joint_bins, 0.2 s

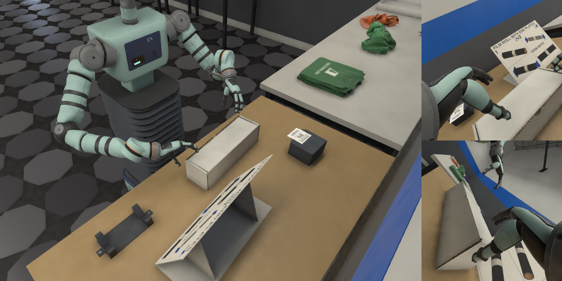R joints 29 51 -27 95 -81 37 103, 542 -180 926, 44 43 -79, 32 75 58, 78, tips 13 -6 104, 18 84 106, 3 84 106. L joints 43 19 -15 111 57 -97 66, 547 63 1029, 17 -40 -90, -96 15 -25, 73, tips 13 4 105, 18 -82 105, 3 -82 105. Torso joints 269. Base. Camera 1113 -639 1705, -50 52 -69, 73 69 -1

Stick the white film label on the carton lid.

109 136 138 149 130 114 142 190 128 137 129 128 120 128 128 119 128 127 125 122 134 111 121 138 176 128 119 128 128 137 128 128 137 128 128 128 128 128
